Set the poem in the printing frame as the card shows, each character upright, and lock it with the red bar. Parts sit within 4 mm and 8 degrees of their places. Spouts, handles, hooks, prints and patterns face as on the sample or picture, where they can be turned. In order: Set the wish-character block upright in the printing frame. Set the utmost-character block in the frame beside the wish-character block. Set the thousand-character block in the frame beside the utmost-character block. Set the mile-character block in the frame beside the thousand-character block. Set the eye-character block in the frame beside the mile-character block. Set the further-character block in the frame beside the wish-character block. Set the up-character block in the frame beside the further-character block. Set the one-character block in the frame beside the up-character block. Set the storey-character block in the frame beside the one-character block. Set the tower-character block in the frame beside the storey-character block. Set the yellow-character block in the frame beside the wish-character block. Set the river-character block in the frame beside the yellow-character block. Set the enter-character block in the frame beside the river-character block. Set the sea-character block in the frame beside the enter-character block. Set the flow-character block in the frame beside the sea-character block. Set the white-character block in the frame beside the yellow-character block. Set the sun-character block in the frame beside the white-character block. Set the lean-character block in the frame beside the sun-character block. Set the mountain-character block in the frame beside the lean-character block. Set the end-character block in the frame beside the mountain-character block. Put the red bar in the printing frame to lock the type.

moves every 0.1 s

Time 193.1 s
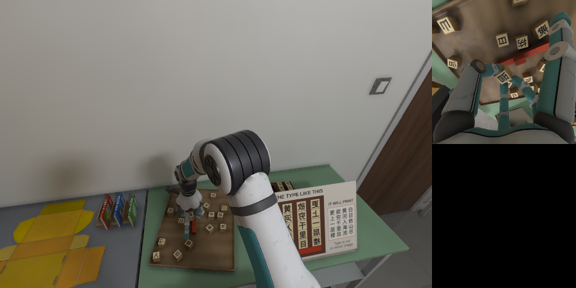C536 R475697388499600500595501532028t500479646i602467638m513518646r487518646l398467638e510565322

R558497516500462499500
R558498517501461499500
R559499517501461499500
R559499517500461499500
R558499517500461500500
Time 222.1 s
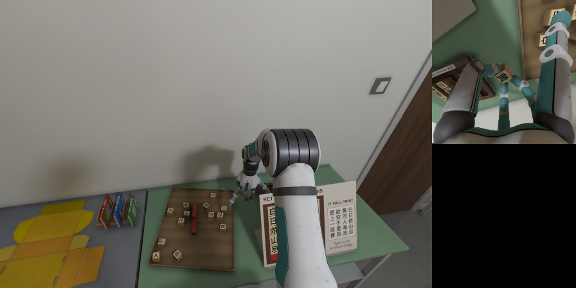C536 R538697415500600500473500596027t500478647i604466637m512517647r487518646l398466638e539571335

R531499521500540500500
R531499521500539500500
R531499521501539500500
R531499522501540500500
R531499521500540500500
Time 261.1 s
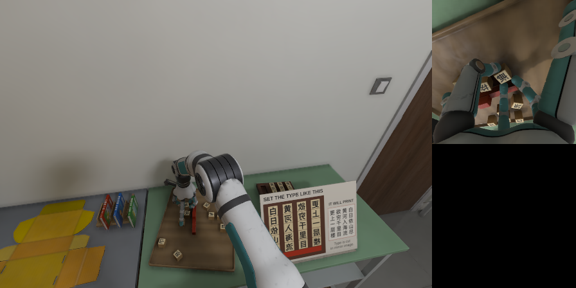C536 R463715413500600500597500525030t500477647i612463629m514519647r486519647l387464629e502593339

R502499498t500502499i498501502m499499499l502501502
hold
Rt500501500i498501502r501499500l502501502
hold
hold
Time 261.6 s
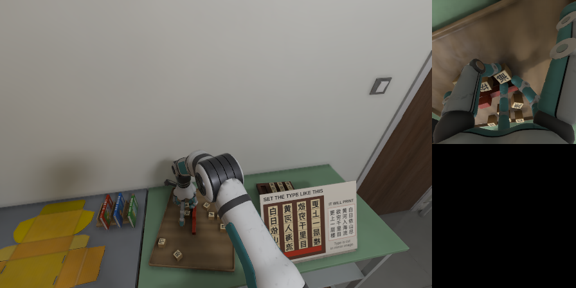C536 R463715413500600500597500525029t500478646i610465631m513519646r487518647l390464631e502593339

Rt500503499i498500502m499498500r501498499l502500502
Ri496501504l504501503
R501496499i494502504m498497499r502498499
R501493499t500503499i497501502
R501488499i499500501l504501503
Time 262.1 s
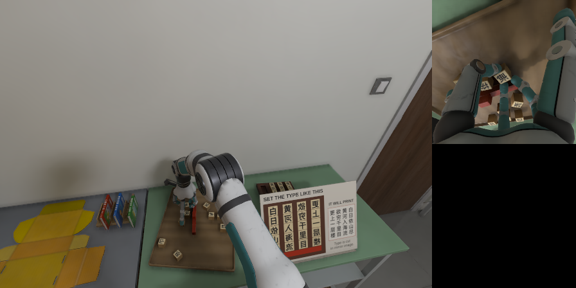C536 R463714413500600500597500525027t500479646i605466636m513518646r488518646l394466635e502592339

R501484500i497501502r501498499l504501503
R501481500
R501482499i498500501
R501486499i499500501m499497499
R501491499
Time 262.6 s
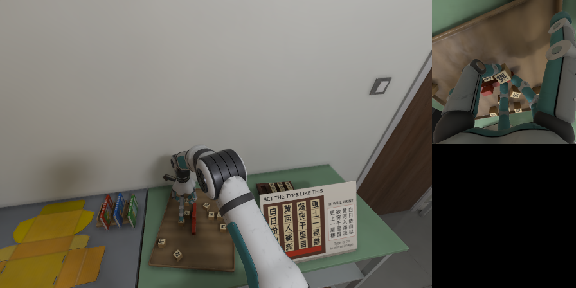C536 R463706413500600500597500525027t500479646i603466637m513518646r488518646l398467638e503588337

R501495499
hold
hold
Ri501500499r500498500
hold
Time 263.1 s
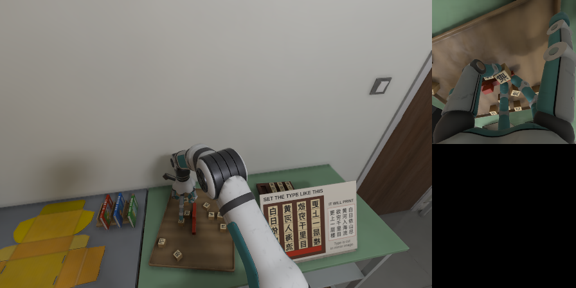C536 R463705413500600500597500525027t500479647i602467638m513518646r488518646l398467638e503587337

R503498500
R506496500i499500500r500498499
R515490500
R525485501
R540483503500501500500
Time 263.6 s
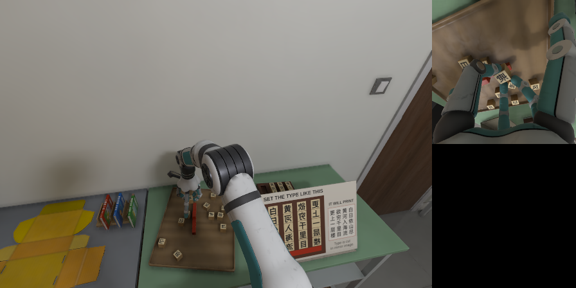C536 R471701414500600500597500524027t500479647i601467638m513518646r487517646l398467638e507583336

R551484504500502500500
R561489506500502500500
R566493506
R568497506500502500500
R568498506
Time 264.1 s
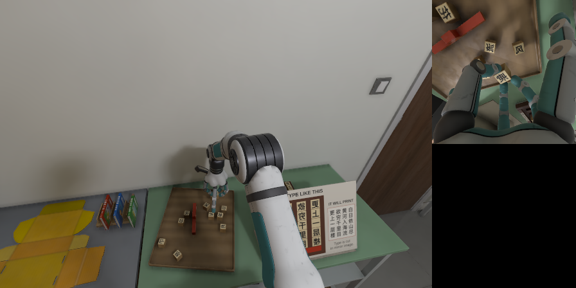C536 R503697417499600500598501521027t500479647i601467638m513518646r487517646l398467638e522575336

R569499505500502499500
R569499505500502499500
R569499506
R569499506500502500500
R569499506
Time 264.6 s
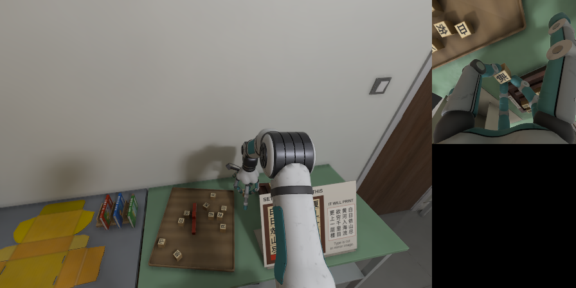C536 R540697421499600500598501518027t500479647i601467638m513518646r487517646l398467638e538574337

R568500506500502499500
R566501506500502499500
R563503505
R554506504500501499500
R544509503501502499500
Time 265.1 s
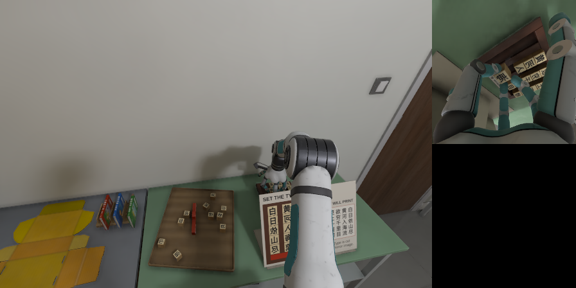C536 R572699424500600500599500515027t500479647i601467638m513518646r487517646l398467638e553580340

R530513502
R518515501
R507515501
R502514499
R500510499
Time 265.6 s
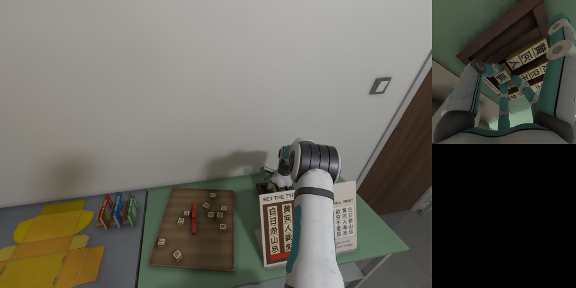C536 R579707425500600500599500514027t500479647i601467638m513518646r487517646l398467638e558586343

R500507499
R499504500
hold
R500499499
hold
Rt500504498m499496498r500499499
hold
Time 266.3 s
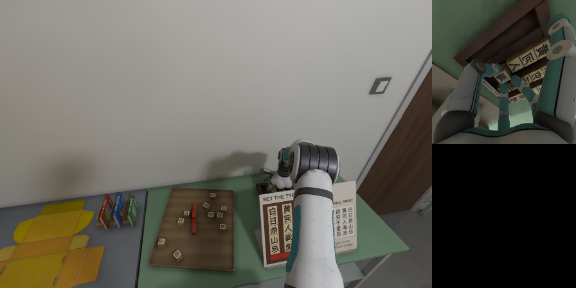C536 R579709425500600500599500514027t500479647i601467638m513518646r487517646l398467638e558587343

hold
hold
R499499499
R498499499
hold
hold
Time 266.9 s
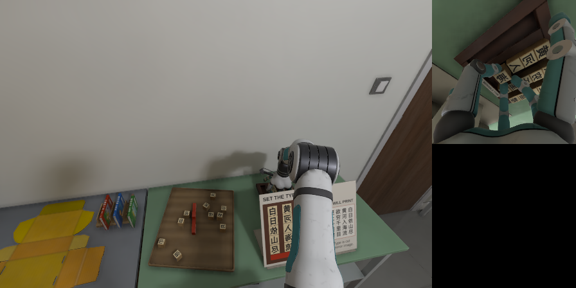C536 R578709425500600500599500514027t500479646i601467638m513518646r487518646l398467638e558587343

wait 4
R500500499
R500502498500499500500
R500503498
R500504499
R500504500
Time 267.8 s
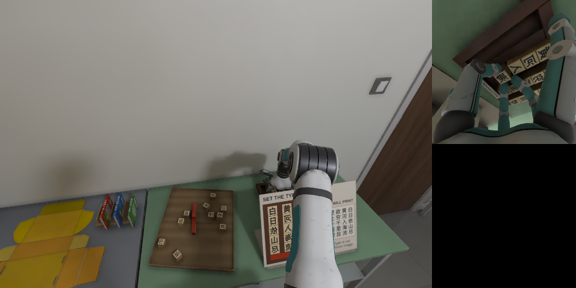C536 R578711425500600500599500515027t500479646i601467638m513518646r487518646l398467638e558588344

R500504500
R500503501
R499502501
R499501501
R500500501
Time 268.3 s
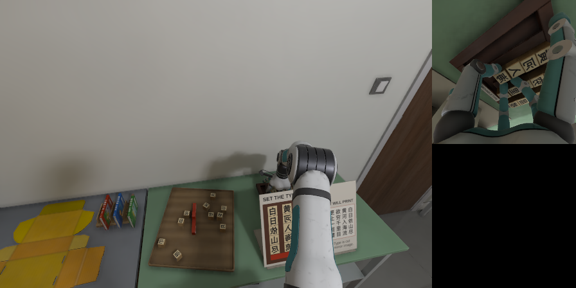C536 R578712425500600500599500515027t500479646i601467638m512518646r487517646l398467638e558590345

hold
hold
Rr501500500
hold
hold
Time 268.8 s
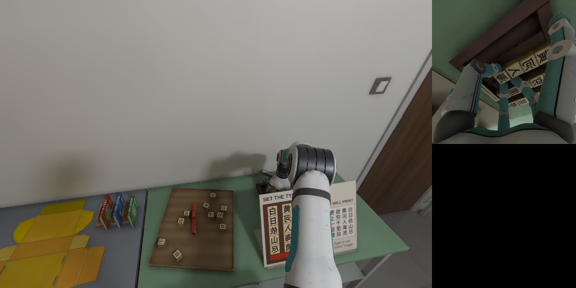C536 R578712426500600500599500515027t500479646i601467638m512518646r487517646l398467638e558590345

R500499499t500502499m499498499
Rt500499500m499500500r499500500
Rm500501500
Rm501501500r499501500
R500498499t500499500r499502500
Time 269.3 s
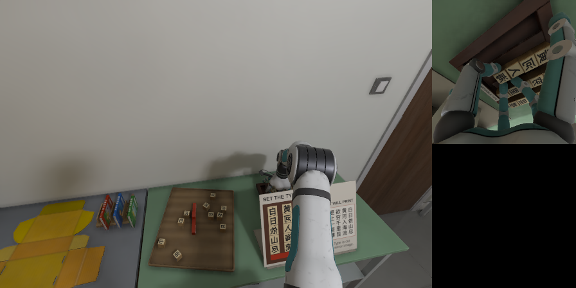C536 R578712426500600500599500515029t500477647i601467638m513519646r486517646l398467638e558590345

R500497499
R500492499
R499487499t500499500m501501500r499502500
R495481499500497500500t500496500i502499499m503503500r498503500l498499499
R490479498500492500500i507498495l494498495
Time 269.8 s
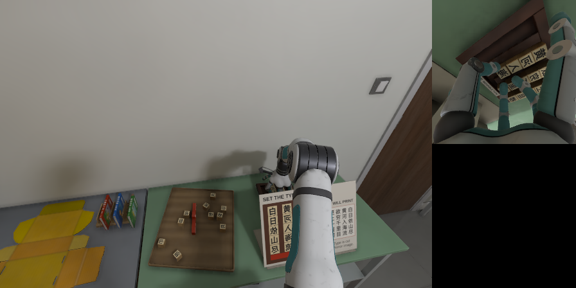C536 R577706426500600500598500518035t500474647i602466637m514520646r485520646l396466637e557587343

R481478496500485500500i508498494l493498494
R471480495500478500500i508498494r499502501l496499496
R461484494500471500500i506498495l497499497
R454489493500465500500l496499497
R449494492499462500500
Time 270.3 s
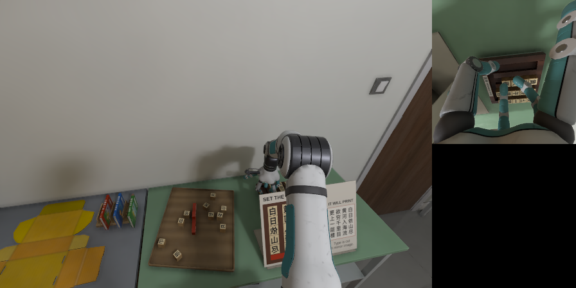C536 R558698423500600501577499564039t500473647i612464630m516522646r483522647l394465635e549578339

R448498492499461500500i501500499
R448499492500460500500l496499497
R448499492500460501500l496499496
R448499492500460501500l496499496
R448499492500461500500l497499497
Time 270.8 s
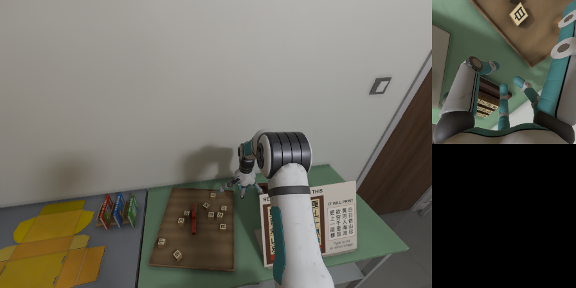C536 R533698419500600500521500598039t500473647i612464629m516522646r483522647l389464631e536574337

R448499492500461500500
R448499492500460500500
R449500492500460500500
R450502493500461501500
R453506493500464501500
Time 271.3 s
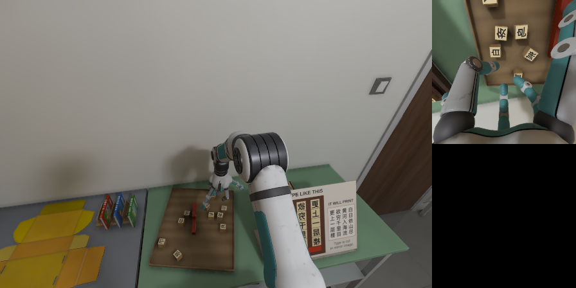C536 R502699415500600500445500583039t500473647i613464629m516522646r483522647l387464629e524574336

R458510493500468500500
R468514495500474500500
R478516496500482501500
R488515498500490501500m500501501
R495512498500495500500
